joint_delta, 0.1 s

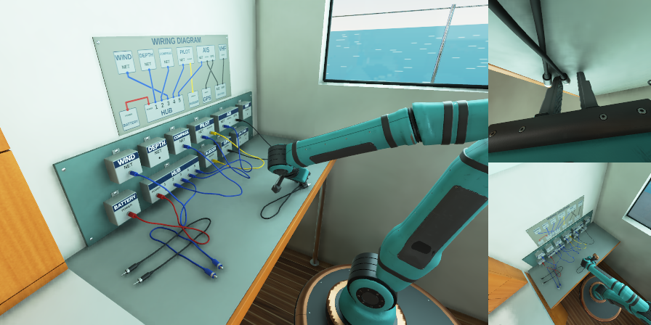R joints -1 -22 137 -46 78 114, 373 -153 16, -10 -70 -71, 99 -14 0, 24. Camera 107 696 531, 47 -76 -44, -86 -51 -4

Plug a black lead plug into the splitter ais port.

R498499502499498498476
